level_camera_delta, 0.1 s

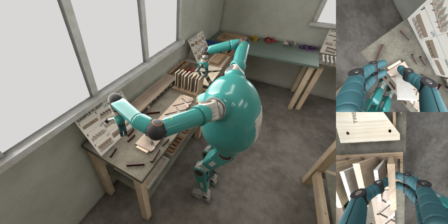R 308 872 1519, 0 100 1, 86 0 -51, 9, tips 0 -13 145, 12 13 146, -12 13 146. L -276 812 767, 0 100 -1, -38 1 92, 22, tips 0 20 145, 12 -19 146, -12 -19 146. Base. Camera 1064, 0 65 76, 100 1 0

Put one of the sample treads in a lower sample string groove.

R498478482499501498491t500524488i500482492m500481492 L500500500500500500501t500500500i500500500m500500500
